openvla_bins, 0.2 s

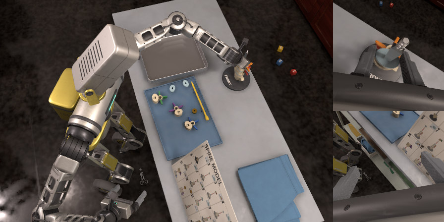R -143 317 1191, 40 -36 84, 92 10 -39, 110. L 400 -263 1557, 51 -4 86, 61 72 -32, 43. Base. Camera 1477, 1 -42 -91

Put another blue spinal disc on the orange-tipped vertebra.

128 128 128 128 128 128 255 128 134 140 128 128 128 77 128 128 128
